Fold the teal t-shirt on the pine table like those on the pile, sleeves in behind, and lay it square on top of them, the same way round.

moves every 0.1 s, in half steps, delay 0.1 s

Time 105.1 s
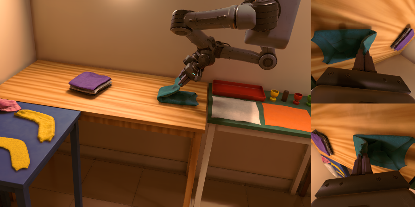C528 R552675664444583493583555493005e668634657 L550675640447581525417444507007e536575585

R545532496501502506500e558476510 L545532496501500506500
R537534498e546478504 L538534495501500506500e530554508
R532534498502500504500e536482500 L531534496e526562490
R525532497500500504500 L523532498499500503500e521556483
R519532498 L519532498e518548482
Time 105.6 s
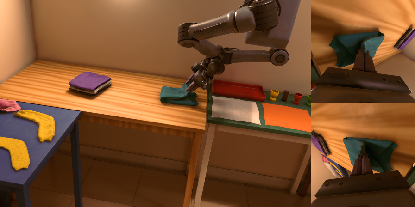C528 R562684663440580494580559493005e683628659 L561684639443578525420440507007e545589589

R513530498 L514530498501500502500e513538480
R511528499501500502500 L508528498e509530482
R509526500 L506526499501502502500e506520488
R504524500 L504522500e505512491
R500518500 L503518501e504508494
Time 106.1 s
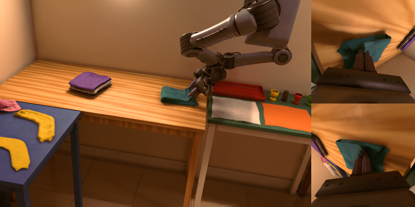C528 R566692663439579494579560493005e686626659 L564692638442577526421439507007e548599584

R500512500 L500514500e502506495
hold
R501502502 L502502499
hold
hold
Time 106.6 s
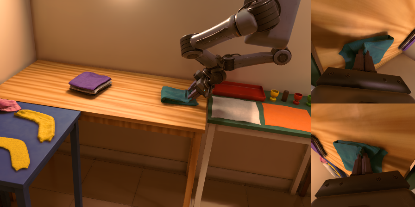C528 R566695663439579494579560493005e686626659 L564694638442577526421439507007e549601583

R500500500
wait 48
R506502499 L502502499
R511504499 L502504499e502510490
R513504498 L504504498e500512487
R513504498500502500510 L502504499500500500503e499508489
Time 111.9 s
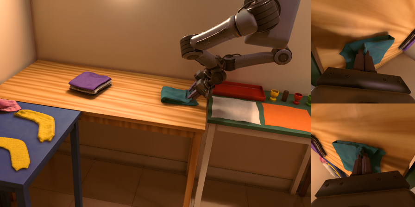C528 R567695663439579494579560493005e686626659 L564695638442577526421439507007e549601583

R508504498500502496506 L503502501500500496500
R506502499498500492510 L504502500498500492507
R503500501497500490500 L503502501499500489500
R503502501499500489504 L503502501499500489511
R504502498499500489500 L504500498499500489500
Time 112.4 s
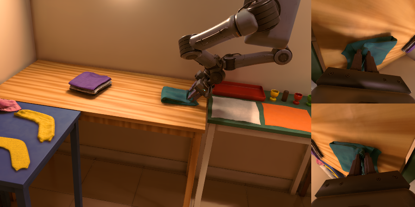C528 R569696663444583493583555492018e687626659 L565696638447581526418444508018e547601581

R504500498499500489504 L504500498498500487504
R504500500499500489500 L503500501497500488500
R503500501497500490504 L504500500497500490504
R504500500497500490500 L506502499499500489500
R504500498498500487504 L505500497499500489504
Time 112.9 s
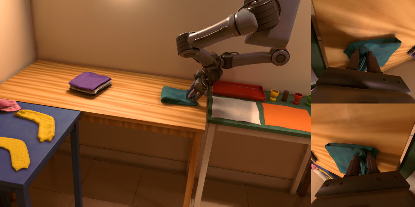C528 R571696663453588492588546491026e684627659 L566696638456586524412453509026e544598579

R504500498498500487500 L502500499499500489500
R504500500499500489500 L503500501499500489500
hold
hold
hold
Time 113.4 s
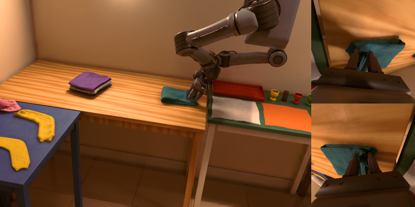C528 R571696663460591492592539491030e680629658 L567696638463590524409460509030e542596577

R507500497498500492500 L508502498498500492500e493492499
R514500498496500482500 L514502498498500481500
R516502497496500478500 L514504498496500478500
R518506496498500477500 L516506497496500478500
R519508498498500477500 L519506498499500479500
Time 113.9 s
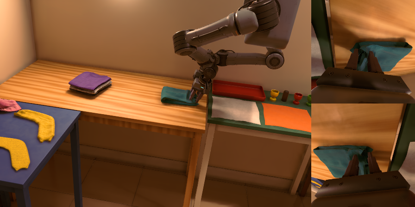C528 R574696662472596489596527490030e676631653 L570697638475594521404473510030e540595575

R519508498497500479500 L520506499499500479500
R516506497498500483500 L518506496498500483500
R519504498499500485500 L519506498498500486500
R519504498499500489500 L520504499499500489500
R516502497499500494500 L515502499499500494500
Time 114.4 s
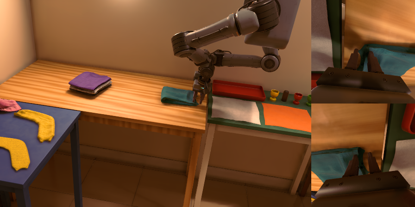C528 R580698661489599488599510490030e668632643 L575698637491598520401489510030e539596571

R515498499499500498500 L514498498500500500500e502498508
R512492501500500504500 L513490498500500504500
R509478500502500513500 L509478500501500511500
R506466499502500519500 L506468499502500519500
R504460498503500521500 L504460500503500521500
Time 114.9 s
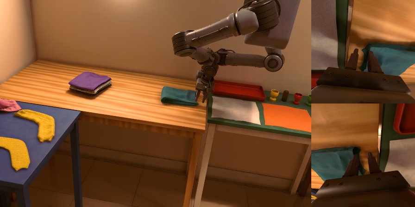C528 R583695661484598488598515490030e671631640 L578695637487597520402484510030e539595573

R502456499502500519500 L500456500502500519500
R496458502501500515500 L496458500502500517500
R494466501502500513500 L496466500502500513500
R497482499 L496480502501500506500
L499494503
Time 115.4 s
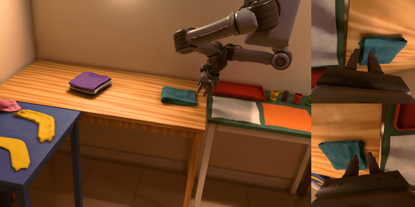C528 R583684661470595490595529490030e680626638 L578684636473593522405470509030e541594578

hold
R497500499
hold
R500500500
hold
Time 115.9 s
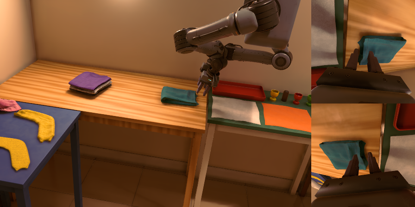C528 R582684661470595490595529490030e680626638 L578684637472593522405470509030e541594579

R500496500 L500496500e503492505
R500484500e498482492 L500484500e501480506
R500470500e498468492 L500470500e502468504
R500458500e495460489 L500458500e501460502
R500448500e487458477 L500448500e501456502
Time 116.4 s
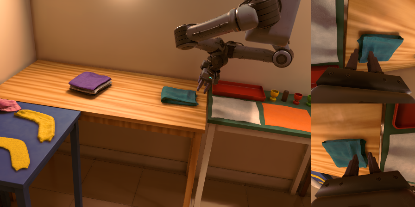C528 R583679661470595490595529490030e680623637 L578679637472593522405470509030e541590580

R500452500e490460485 L500452500e501460502
R500462500e496462497 L497462499e500462500
R501466502e500462504 L500466500e502464499
R498462501e499462503 L500462500e503462501
R500462500e502462504 L500462500e503462501
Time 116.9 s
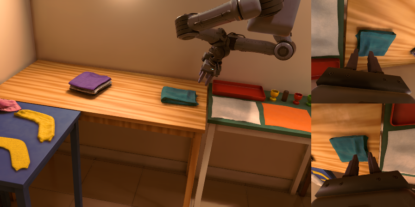C528 R583667661470595490595529490030e678612634 L578667637472593522405470509030e541578580

R500462500e501462502 L498462501e501462502
R500466500e503462507 L500468500e502464499
R500478500e512466525 L500478500e504470498
R500492500e510482522 Le503484501
Re503496505
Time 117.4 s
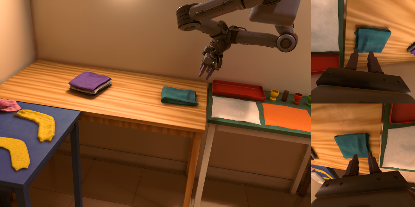C528 R582659661470595490595529490030e679601637 L578659637472593522405469509030e541568580

hold
hold
hold
Re500500504
Re504504522
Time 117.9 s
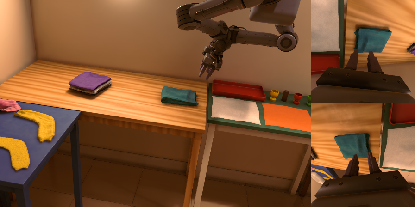C528 R582659661470595490595529490030e680601637 L578659637472593522405470509030e541568580

Re507508543
Re507510552
Re505508556
Re505506560
R498502501500500500520e500506555 L499500498
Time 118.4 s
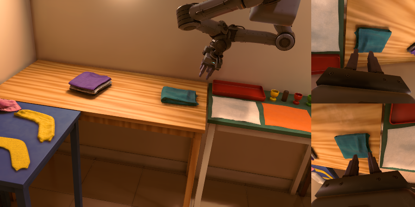C528 R582659661470595490595529490030e682603649 L578659637472593522405470509030e541568580

R490504498499500498500e480512523 L493498490499498498500
R480508494497500495500e455518486 L485498478498494496500
R465512492497500493500e435524462 L475498467496492495500
R460514495498500492500 L472498460495492494500
R455516495497498490500 L470496457497492493500
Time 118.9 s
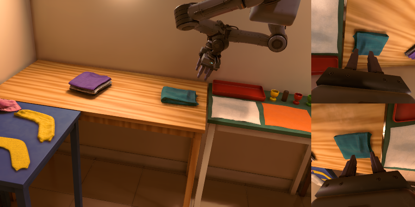C528 R577661660474596489596525490049e674606653 L575659631474595519404473506030e538567576

R453518494497498488500 L468496451496490491500
R446518489497500488500 L465496446495488489500
R443520492496500487500 L462496445495488489500
R441520493496500487500 L461496443495486489500
R438520490498500486500 L457494439495486489500e480476430
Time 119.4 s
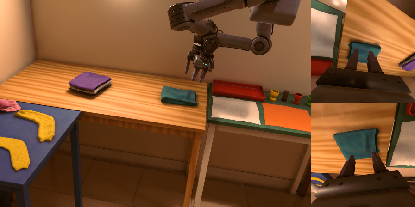C528 R563667658485598485598514490050e649611643 L565658617481597512402482497030e531564559

R440520496498500486500 L460494440495486489500e480472432
R440520496496500487500 L459496442495488489500
R440520491497500488500 L461496441495488489500
R443520492498500487500 L461494443495488489500
R446518495498500487500 L465496446495488489500
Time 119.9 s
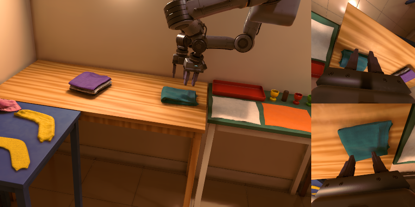C528 R546672656498598482599501490050e628611649 L554656600490599506402491485030e527557539

R448516494497500488500 L467498449494488492500
R454516493496500491500 L469496455494490492500
R461514497498500492500 L473496462497492493500e501480462
R467510496499500494500 L478498468497492495500e501482470
R474508497498500496500 L483498475497494495500
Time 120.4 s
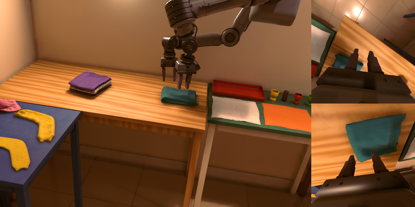C528 R533677655508598480599490490050e611607658 L545655588498600501403498475030e527552525

R487504500499500498500 L491500486
L497500495
L502500499
hold
hold
R501500502 B500501500
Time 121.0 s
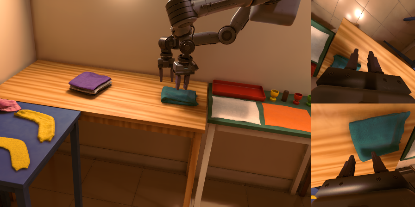C528 R530678654509597479599488490050e606604661 L544655585500600500404500474030e527551522

R501500506 B500503500
R501500511 B499505500
R502500513 B499507500
R503500516 B499509500
R503500521 B498511500
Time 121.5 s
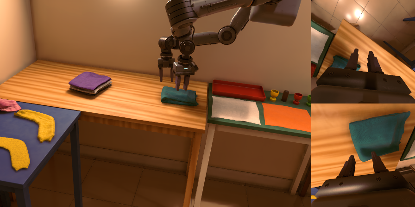C528 R530678655509597479599488490050e606604659 L543655583500600500404500474030e527551520

R502500523 B498512500
R505500524 B498513500
R505500529 B498514500
R503500530 B498515500
R505500529 B498515500
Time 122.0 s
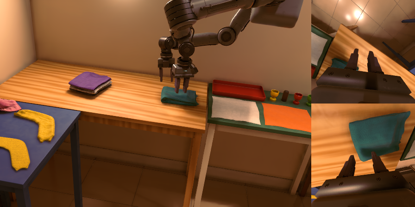C528 R530678655509597479599489490050e605604655 L542655576500600500404500474030e526551513

R505500529 B498515500
R506500530 B498515500
R505500529 B498515500
R504500527 B498515500
R504502527 B498513500
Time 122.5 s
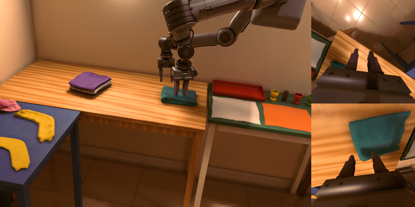C528 R530678654509597479599489490050e604604649 L541655567500600500404500474030e525551505

R505500524 B499512500
R503498521 B499510500
R501500515 B499509500
R502500514 B499507500
R503500510 B499505500
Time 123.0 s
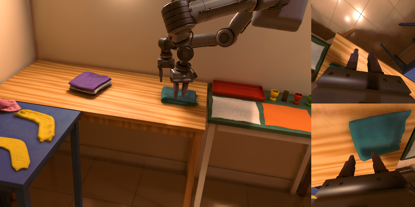C528 R530678654509597479599489490050e602604646 L540655561500600500404500474030e523551499

R501500506
R502500504
R503500505
R503500505 B500500501
R503500505 B500501502
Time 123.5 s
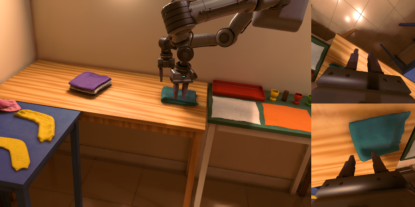C528 R530678655509597479599489490050e602604645 L540655560500600500404500474030e523551497

R504500505500502500500 B500501503
R504500505 B500500504
R505500506 B500500505
R506500508500502500500 B500500505
R506500508 B500500506
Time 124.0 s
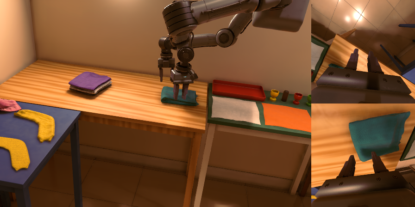C528 R530678655509597479599488490050e602604645 L540655559500600500404500472030e524551496

R508500507500504500500 B500500507
R509500511 B500500508
R509500511499504498500 B500500508
R510500513 B500500509
R510500513500504500500 B500500510
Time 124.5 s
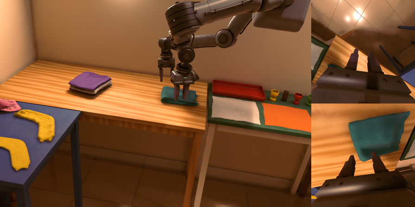C528 R530678655510597479599488490050e601605644 L540655556500600500405500469030e526551493

R513500514500504500500 B500500511
R515500515500504500500 B500500512
R513500516500506500500 B500500512
R514500518500506500500 B500500513
R516500520500506500500 B500500513
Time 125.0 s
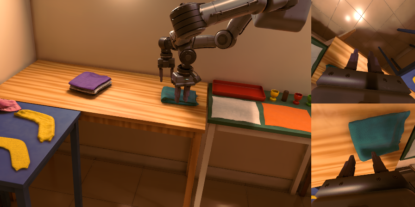C528 R530678654510597479599488490050e600606642 L541655552500600500406500465030e530551488

R518500519500506500500 B500500514
R518500519500504500500 B500500515
R515500520500506500500 B500500516
R518500521500506500500 B500500516
R520500523500506500500 B500500516
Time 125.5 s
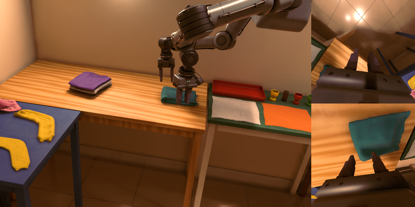C528 R530678654509597479599488490050e599607640 L542655547500600500408500460030e535551483

R520500523500508500500 B500500517
R519500523500508500500 B500500518
R522500525500506500500 B500500519
R522500527500506500500 B500500519
R523500527500508500500 B500500519
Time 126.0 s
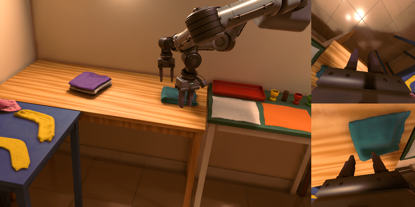C528 R530678654509597479599488490050e597608636 L544655541500600500411500454030e541551477

R523500528500508500500 B500500520
R524502527500508500500 B500500521
R524500528502508500500 B500500521
R523500528502508500500 B500500521
R523500531500510500500 B500500522
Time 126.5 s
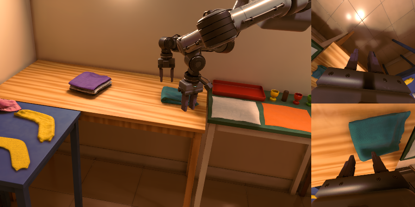C528 R530678654509597479599489490050e595609632 L547655535500600500415500447030e549551470

R527500530500510500500 B500500522
R526500531500508500500 B500500522
R525500529500508498500 B500500523
R525500532500510500500 B500500523
R527500532500510500500 B500500523
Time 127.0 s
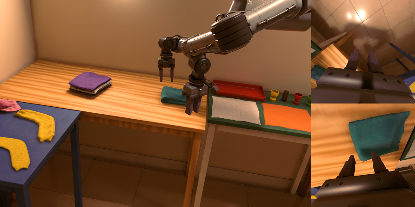C528 R530678654509597479599488490050e592609628 L551655527500600500420500440030e559551463

R530500532500510500500 B500500524
R527500533500508500500 B500500524
R529502531500508500500 B500500524
R528500534500510500500 B500500524
R528500532500510498500 B500500525
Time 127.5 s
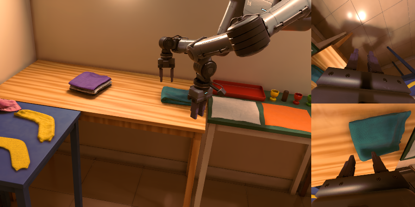C528 R530678655509597479599489490050e589609623 L556655520500600500426500432030e569551457

R527500533500510498500 B500500525
R528500534500510500500 B500500525
R530500534502510500500 B500500525
R529500535502510500500 B500500525
R528500533500510500500 B500500524
